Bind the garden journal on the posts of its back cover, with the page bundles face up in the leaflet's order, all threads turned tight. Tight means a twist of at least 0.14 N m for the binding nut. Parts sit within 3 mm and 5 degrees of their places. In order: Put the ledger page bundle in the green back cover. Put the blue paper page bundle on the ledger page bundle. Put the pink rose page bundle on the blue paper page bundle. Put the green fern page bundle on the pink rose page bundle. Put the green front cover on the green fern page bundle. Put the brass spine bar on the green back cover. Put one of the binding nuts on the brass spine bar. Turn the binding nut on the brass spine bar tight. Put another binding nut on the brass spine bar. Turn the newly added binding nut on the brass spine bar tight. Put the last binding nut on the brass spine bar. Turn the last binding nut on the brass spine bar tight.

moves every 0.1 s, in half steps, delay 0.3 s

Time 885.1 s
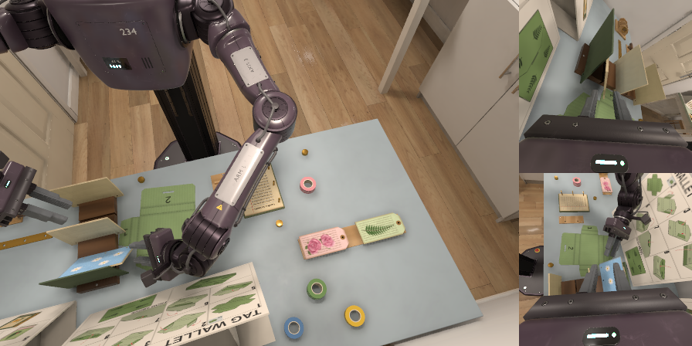C561 R395650312562578491515478404028e305606377 L416692303415549517480439577028e504636363

R503498503
hold
hold
hold
hold
hold
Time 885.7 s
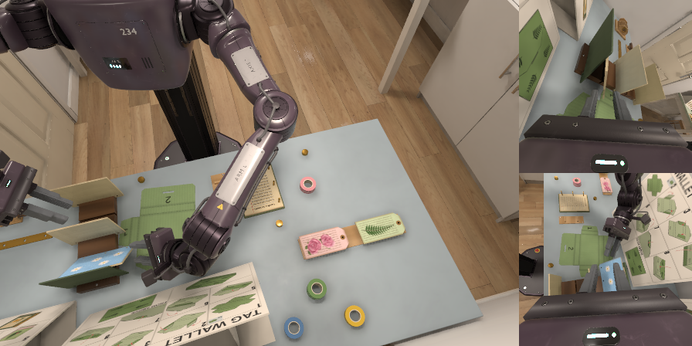C561 R396649312562578491515478404028e305606377 L416692303414549517480439577028e504636363

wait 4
L491508505
L481516506
L478516506
L478512506
L480510507
L481510509
L480510507
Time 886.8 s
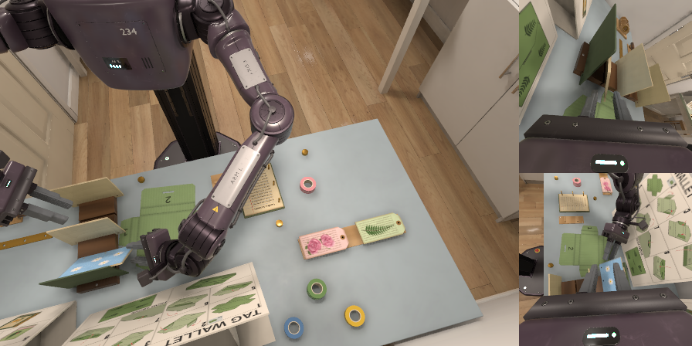C561 R396650312562578491515478404028e305606377 L411696304415549517480439577028e501638362

L481510506500500500472
L488504505
hold
hold
hold
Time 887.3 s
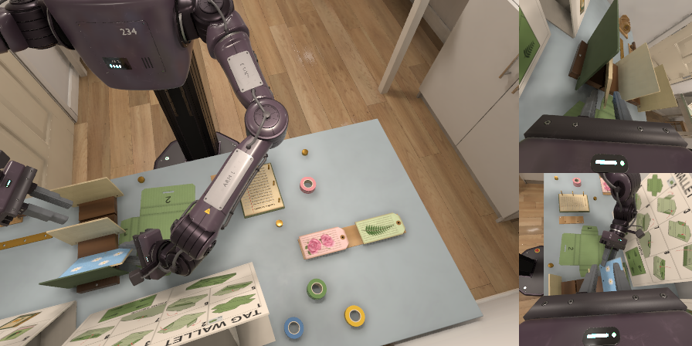C561 R396649313562578491515478404028e305606377 L407698305415549517480439577028e499640361

hold
hold
hold
hold
hold
R494520508511500501500 L503480503
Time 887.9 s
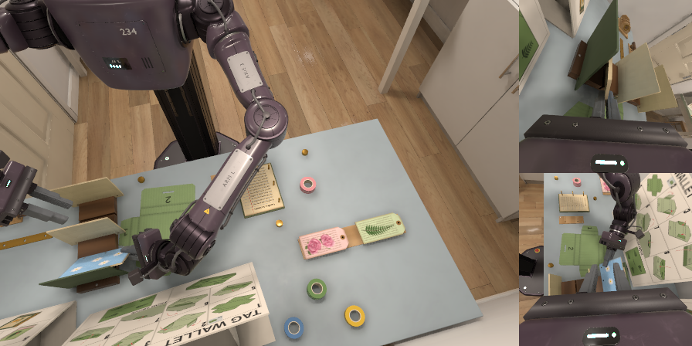C561 R396649312562578491515478404028e305606377 L406698305415549517480439577003e499640361

R489540515521500503500 L503462503
R489542515527504506500 L501452502
R491528514529512509500 L500446503
R494504521537520515500e536472477 L501428504
R497478530547526523500e556438475 L502408509501504502500
R502450533550532530500e578406480 L507402518494512505500
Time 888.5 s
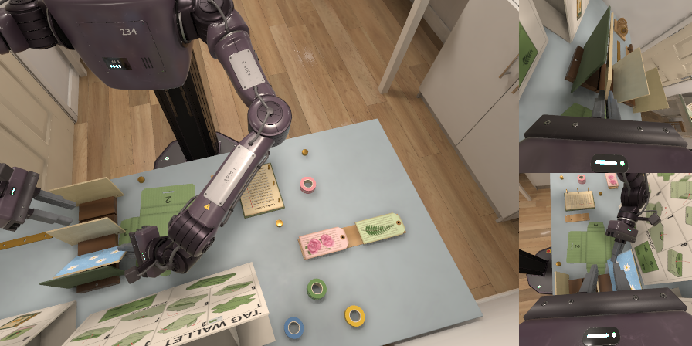C561 R393657315560580503512495401028e308607374 L407690305415549517480439577003e502637362

R505434533549536534500e596390491 L514410525485522508500
R509420532532530531500e581398511 L521444540481526509500
R511418530513522521500e553416528 L527484556478528511500
R510448526498510510500e517452528 L538514573473534515500
R507484518489502502500e486488517 L542528585468538518500
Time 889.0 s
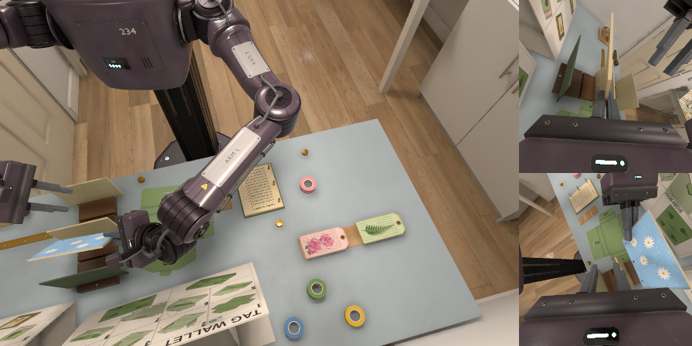C561 R393646322542587525480536409028e326583372 L409667308415548523491444583003e506626363

R502518506486500499500e473510508 L535532568472534517500
R500536500487500498500e473518502 L521530543479526513500
R499526498493500498500e485516498 L510518521488514508500
R500508500496500498500
hold
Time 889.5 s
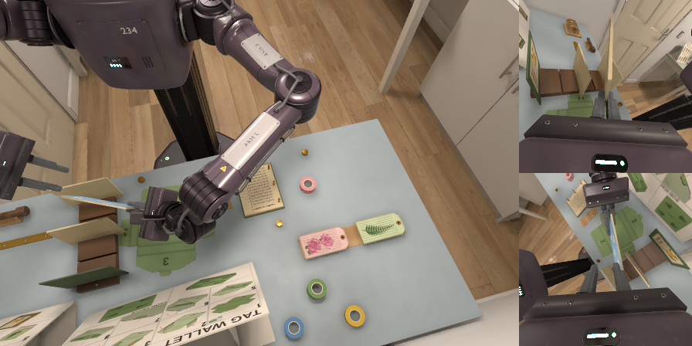C561 R396639326538591518471530409028e324578378 L418672326418544536522467592003e515626369

hold
hold
hold
hold
hold
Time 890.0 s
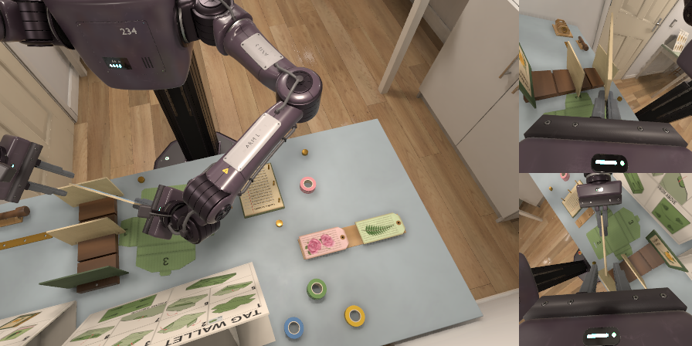C561 R396642326539591515471527408028e321580378 L420674328418543539529472592003e516626370

L497498503
hold
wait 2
R505512506
R512524508
R514530507501500502500
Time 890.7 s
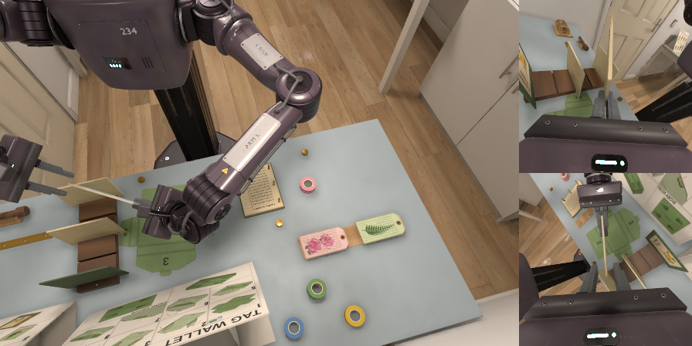C561 R396642326539591515471527408028e321580378 L419674328418543539529472592003e516626369

R514530507
R515528508
R512528508
R512528508
R511526506500498500472
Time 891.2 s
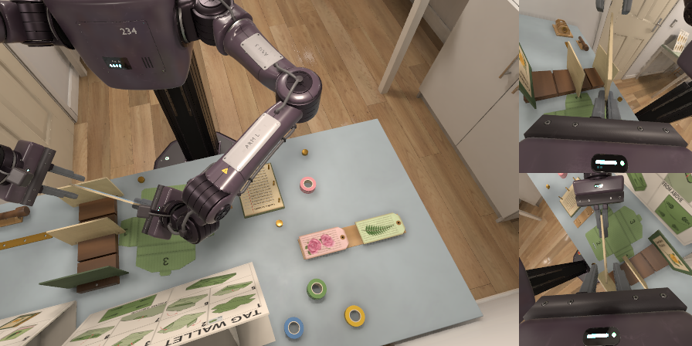C561 R399650327538591515471528408028e321584375 L419674328418543539529472592003e516626369

R505514506
R501504504
hold
hold
R500498503
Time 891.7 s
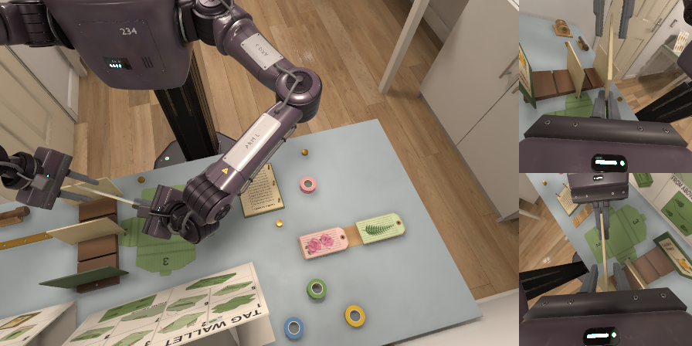C561 R402656328538591516472528408023e321586373 L419674328418543539529472592003e516626369

hold
hold
L498500501499500498525
hold
L498500504
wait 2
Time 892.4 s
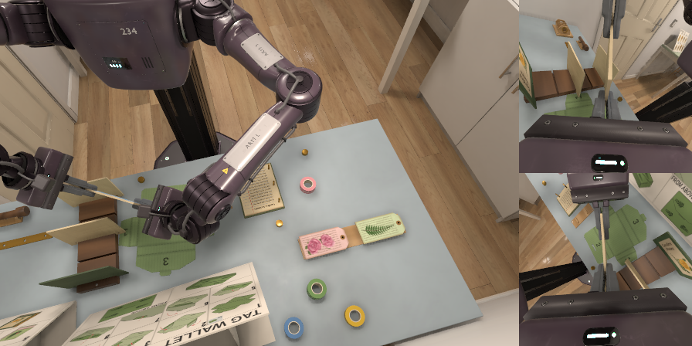C561 R402656328538591515472527408003e321586373 L419674328418543538529473592003e516626369

hold
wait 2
L514490495
L529482488
L535478485
L536480487
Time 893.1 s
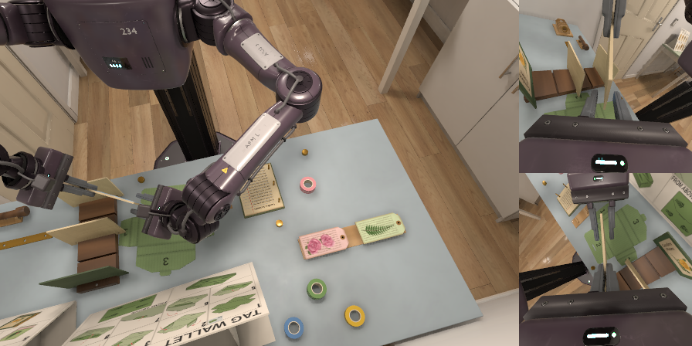C561 R402656328538591516472528408003e321586373 L419674328419544538529473592028e516626369

L533480487
L526484490
L513490497
hold
hold
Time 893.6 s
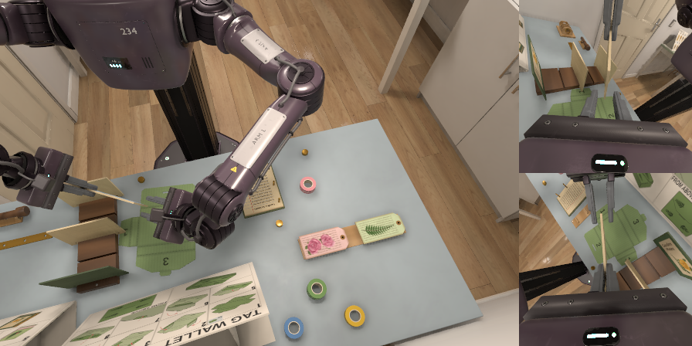C561 R402656328538591516472528408003e321586373 L429669323418544538528473592028e517621370

hold
hold
L520492511499490508518
R504498505502502499500 L544486523499480517500
R533492516500512494500 L567482537498472525500
R565490528501522489500 L580480549498466531500
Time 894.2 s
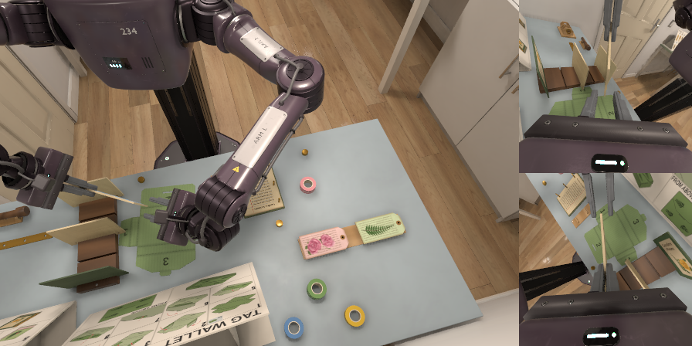C561 R402656328538591516472528408003e321586373 L431668323418543538528473592028e520621373

R591504537504534483500 L585482561501462526500
R609522543507544475500 L583486568506462516500
R611544541511550470500e495570473 L579492575518460503500
R604556537512552465500 L575498580530458492500
R604558540517552461500 L580502579537460484500
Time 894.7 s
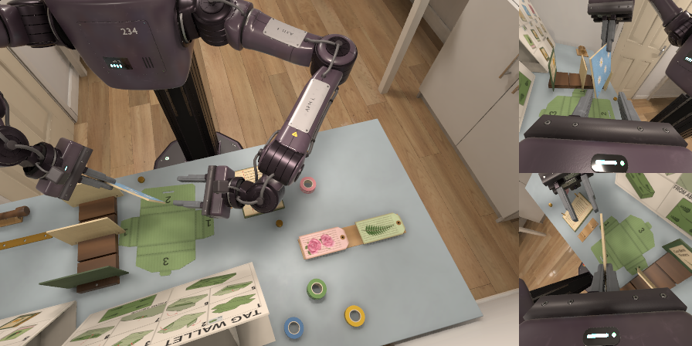C561 R415655333547588510459532414003e319592371 L449664333404524513507478597046e539629403

R605558541520552459500 L589506574540462476500
R608554538521548457500 L596510555542464469500e471448594
R609552540523544456500 L601512534542468466500
R609552540524540458500e562616483 L600514505538474461500
R605550538524534458500e571614493 L598516481533478458500
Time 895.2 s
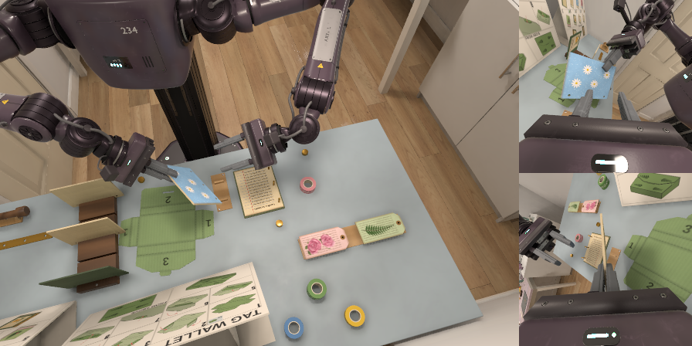C561 R449671345575565490439563451003e324620361 L475664356410539481462452579046e539607450

R595548536521528463500 L593522472528480457500
R578544535516520473500 L589530478523482453500
R548538524508512482500 L586540489516484451500
R519532513 L585552500512488450500
R502520506 L583560507509492450500
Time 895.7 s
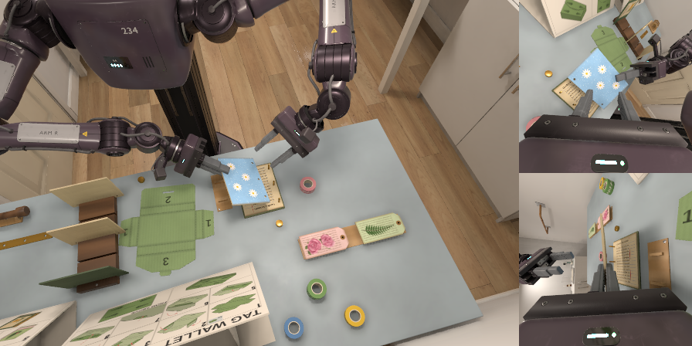C561 R478685355589538474458589486003e342649360 L502669354438575480427453550046e539601445

R498506504500500500500 L577562512503496452500e504502483
L562552513500498460500
L543540513499500472500
L522522510498502486500
R498498501
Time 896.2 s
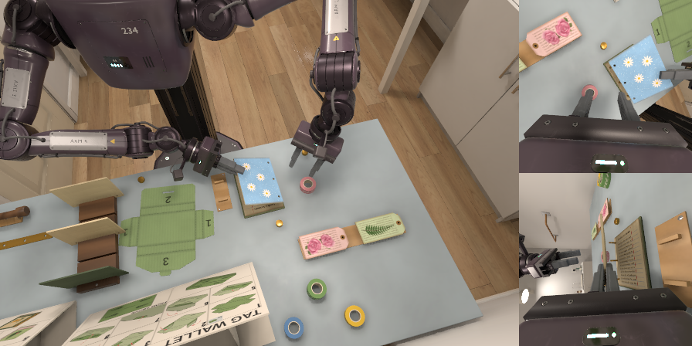C561 R482691357590534472462592490003e345654362 L525685355479596482409487540046e540599440

L498498501499500498500
hold
hold
hold
hold
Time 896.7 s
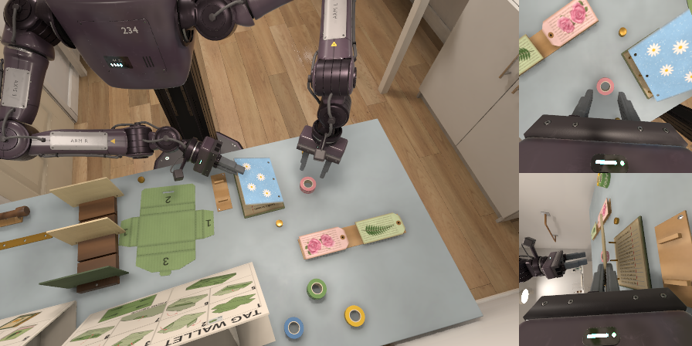C561 R483691357590534472462592490003e345654362 L529689356488597481408496540046e539598440

R497498503
R496498501
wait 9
R501506504
R504514507
R502518506
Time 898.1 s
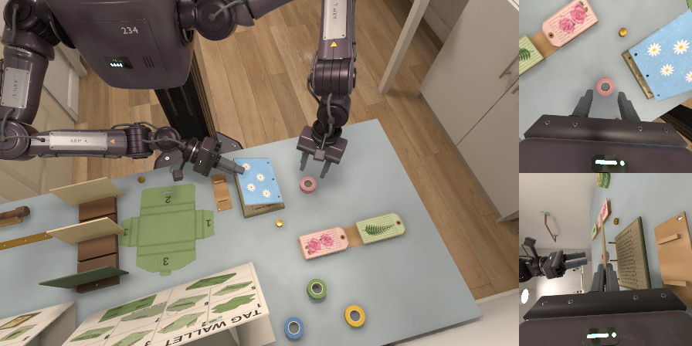C561 R482691357590534472462592490003e345654362 L529689356488597481408496540046e539598440

R500516503
hold
R497500503
hold
hold
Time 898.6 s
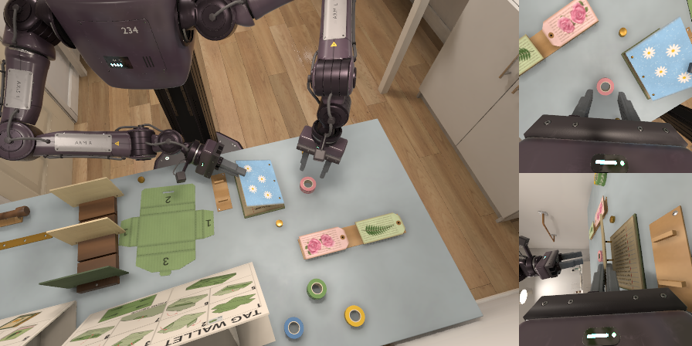C561 R483695357590534472462592490003e346656363 L529689356488597481408496540046e539598440

R498498501499500498540
R498498501499500498540
R497500503500500500540
R497498503500500500540
R498498501500500500540
R498498501500500500536
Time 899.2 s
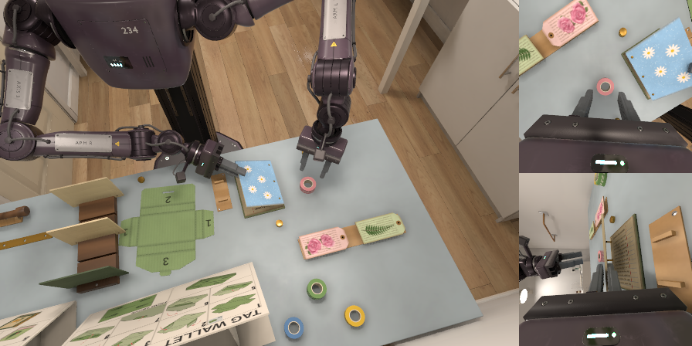C561 R483695358590534472462592490022e346656363 L529689356488597481408496540046e539598440

hold
hold
hold
hold
hold
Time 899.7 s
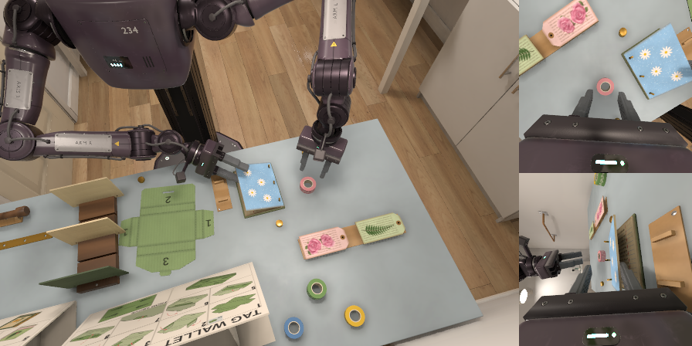C561 R483695358590534472462592490066e346656363 L529689356488597481408496540046e539598440

hold
R479498497
R458498492500498500460 L500498503
R445490489495496504460
R440478492488492508460e451454492
R426462491479484516500
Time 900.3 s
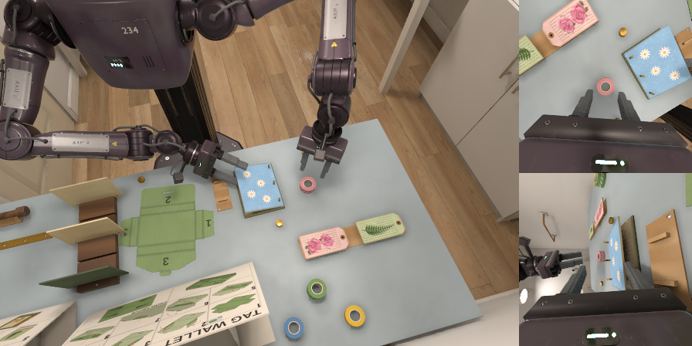C561 R479695356590534472462592490072e341655363 L530689356488597481408496540046e539598440

R409454490470476523500
R397452492464468526465
R391456491461462529500
R387464490458458528500e421404540
R383472491457454530500e426412552
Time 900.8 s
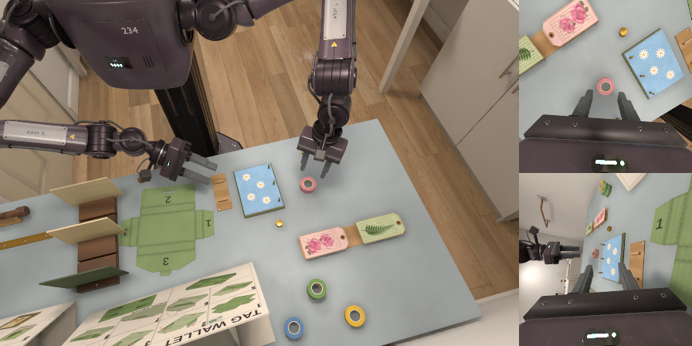C561 R459686354588542478453582467039e326640363 L530689356488597481408496540046e539598440

R381478492456450528500e435428559
R381480492457446527500
R380480491460444524500
R380482491462444520500
R379482489463444519500
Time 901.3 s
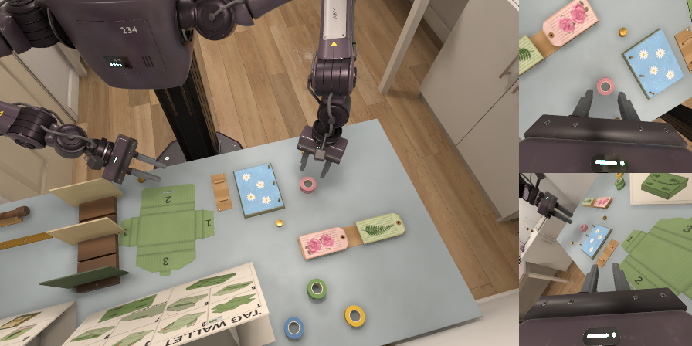C561 R427678351581559494461545420026e304616376 L530689356488597481408496540046e539598440

R379486489468446518500e480468544
R382490489472450514500e483474539
R387492490477454510500e491478529
R410496491485468508500e495484518
R438498493493482504500
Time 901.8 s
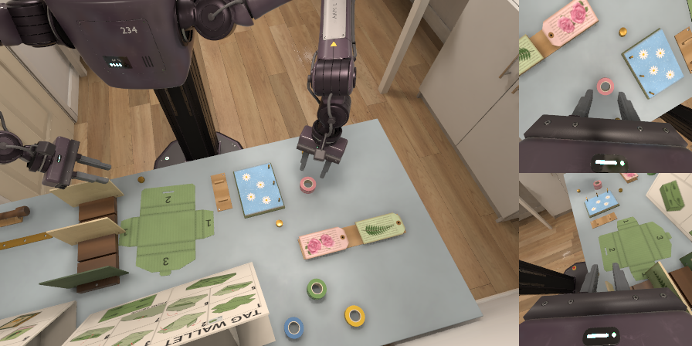C561 R391673347567574510508507401026e291606395 L530689356488597481408496540046e539598440

R466500498
hold
hold
hold
hold
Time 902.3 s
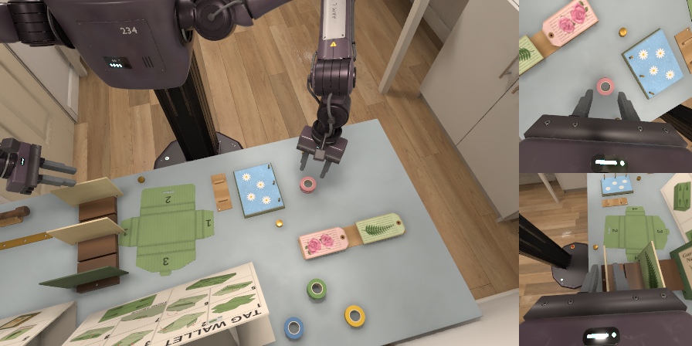C561 R377673346563576515524500403026e290604399 L529689356488597481408496540046e539598440

R498518501498498501500
R498536501
R498542501e501524486
R498542501498498501500
R498534504
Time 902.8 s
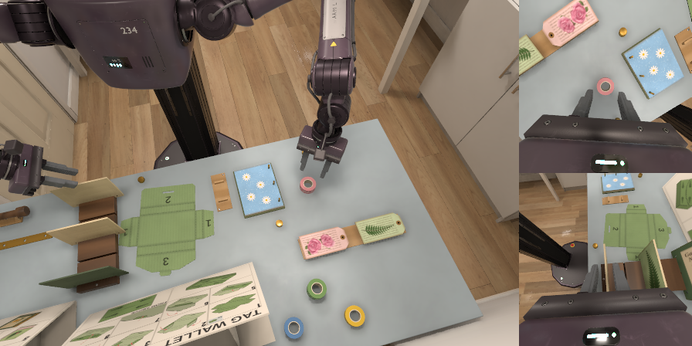C561 R377676346562577516524500403026e290604398 L530689356488597481408496540046e539598440

R500522503500500500474
R500510503
hold
hold
R498498501
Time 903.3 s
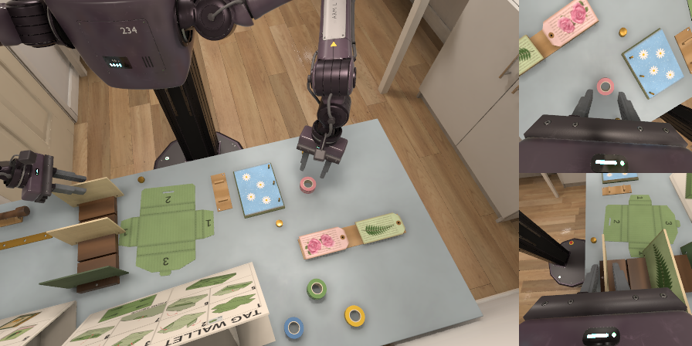C561 R377685346561577516525500403022e291608395 L530689356488597481408496540046e539598440

hold
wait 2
R498476501
R501454502
R522454504
R548464506
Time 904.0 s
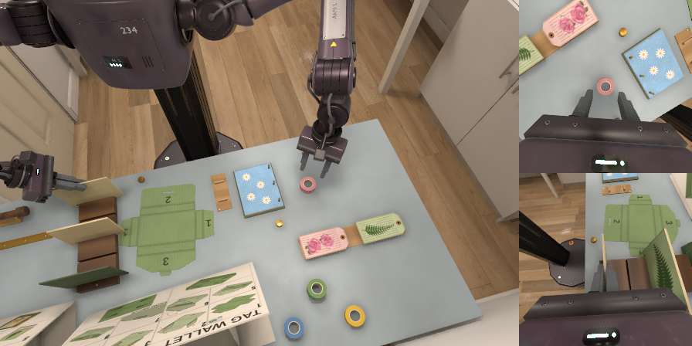C561 R377685346561577516525500403003e291608395 L530689356488597481408496540046e539598440

R579464505
R603464508500502500500e537476449
R617472509503512497500e542484445
R623482510510526494500e544500443
R624492508519548489500e537518449
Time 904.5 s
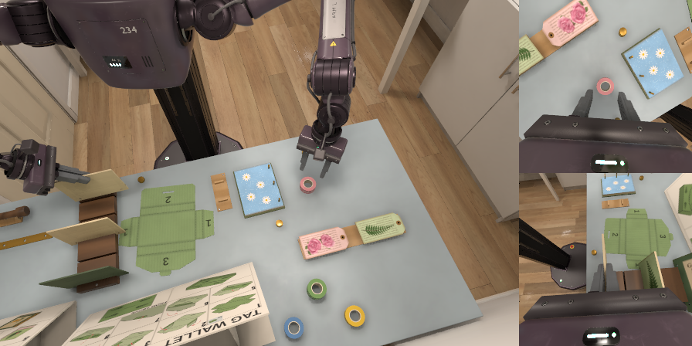C561 R388674346561577516525500403003e294605391 L529689356488597481408496540046e539598440

R623498504527566482500e536530453
R622498503533572477500
R619494502537572473500
R613496502540570470500
R610502502542568466500
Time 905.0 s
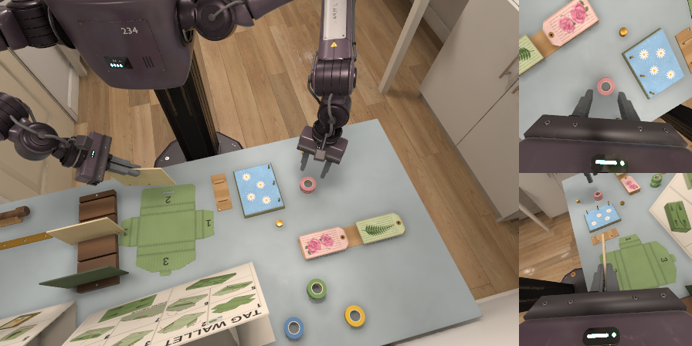C561 R422670348570572504492514401003e305606377 L530689356488598482408496540046e539598440

R610518502542566460500e573578450
R609534500544562456500e585600460
R605548501544554456500e588620476
R599558504541548456500e591630495
R589562505535540461500e590618509
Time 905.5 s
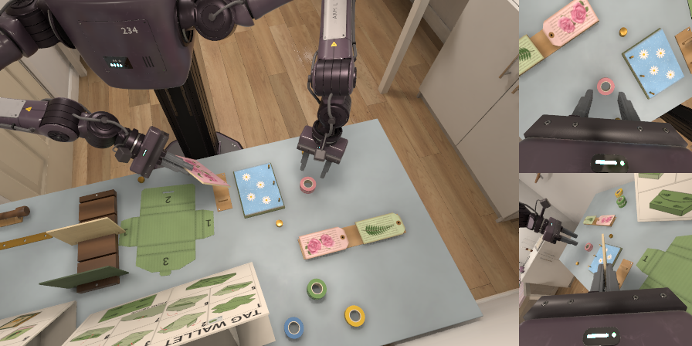C561 R455671348583552478447557437003e322621362 L530689356488597481408496540046e539598440

R575560504528530468500e584598520
R548552503517518477500e558566521
R520540501506510489500
R503524500
hold
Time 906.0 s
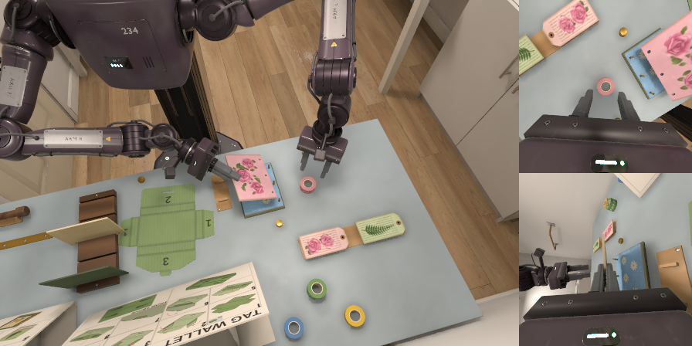C561 R484687349585531458461591488003e349655362 L530689356488597481408496540046e539598441

hold
hold
R497498503502500499500
hold
R498498501500500500500
hold
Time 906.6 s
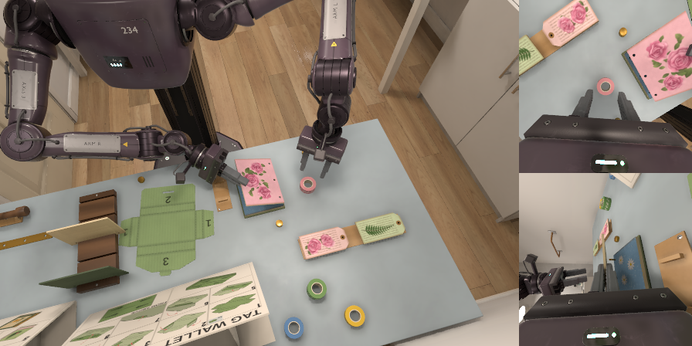C561 R485692348585529456463593490003e350657363 L530689356488597481408496540046e539598440

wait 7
R498504504
R497512505500498500500
R497514505
R497510503
hold
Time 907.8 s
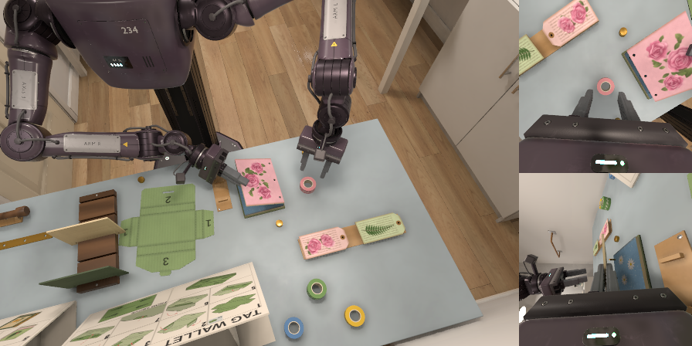C561 R485693349585529456463593491003e351657363 L530689356488597481408496540046e539598440

R498500501
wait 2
R498500504500500500540
R498500504500500500540
R498498501500500500540
R498498501500500500540
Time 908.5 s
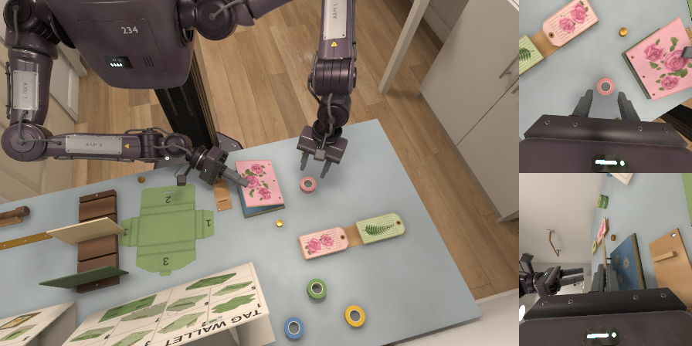C561 R485695349585529457464593490003e351658364 L530689356488597481408496540046e539598440

R498498501500500500540
R497498503500500500535
hold
R498498501
hold
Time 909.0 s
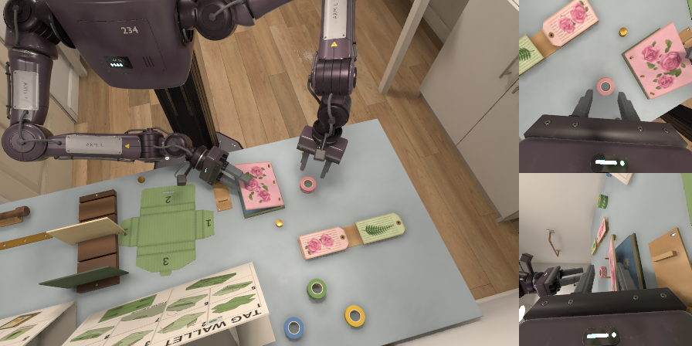C561 R485695349585529457463593491047e351658364 L530689356488597481408496540046e539598440

hold
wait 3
R476498497
R455498491497500500460
R446490486495496504460
R441480485492490509460
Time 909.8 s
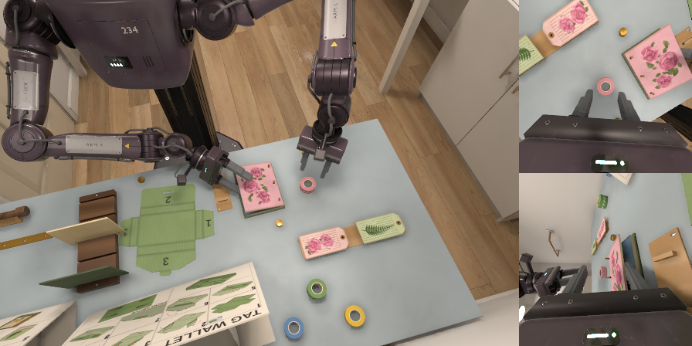C561 R485695349585529457463593491068e351658364 L530689356488597481408496540046e539598440

R428466478483484520500e432428485
R411458474474476528500e420400488
R400456471469468535472
R396456469466462537500
R393460469463456537500
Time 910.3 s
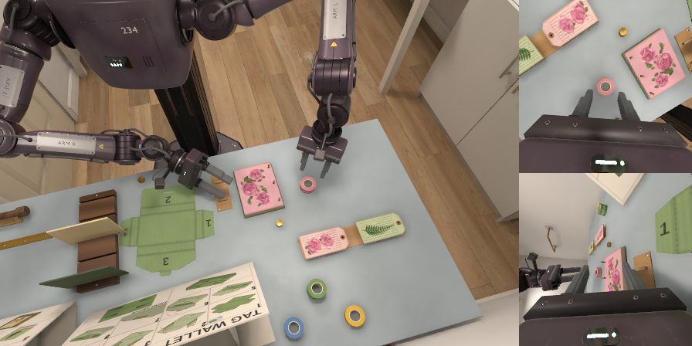C561 R467689344586534461455586477047e330642362 L530689356488597481408496540046e539598440

R393466469462450536500
R392468467462446536500e451412538
R389468467461444534500e462420539
R389468467463442530500e471432536
R388470465464440526500e484442530
